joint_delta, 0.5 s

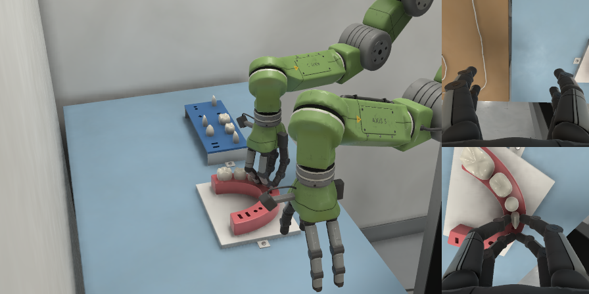R joints -31 -16 57 58 139 122 -48, 421 13 884, -1 2 -100, -79 -61 0, 11, tips 18 -13 147, 18 14 147, -18 7 146, -18 -6 146. L joints 30 -19 72 59 58 -146 127, 426 398 988, 0 0 -100, 14 -99 0, 126, tips 18 74 147, 18 -74 147, -18 -74 147, -18 74 147. Torso joints 806. Base. Camera 666 1193 1677, -10 -86 -51, -99 13 -2

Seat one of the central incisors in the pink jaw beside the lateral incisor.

R501492522502485526483515t500492500i500507499m500512501r500488500 L500500500500500500500500 B500500500
